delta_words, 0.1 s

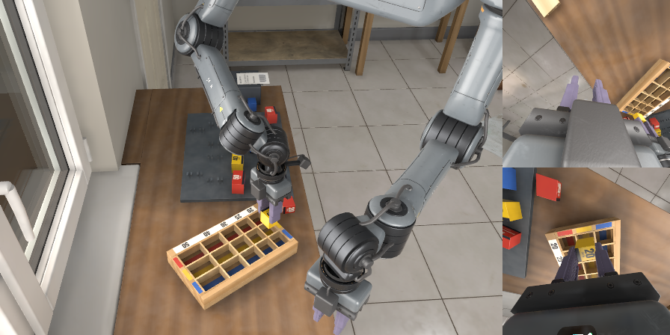R 55 843 788, 0 100 0, 60 0 -80, 33. L 149 742 439, 0 100 0, -78 0 63, 30. Base. Camera 946, 1 66 75, 100 -1 0

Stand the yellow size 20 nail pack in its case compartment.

R down 4 close 3 B500500500
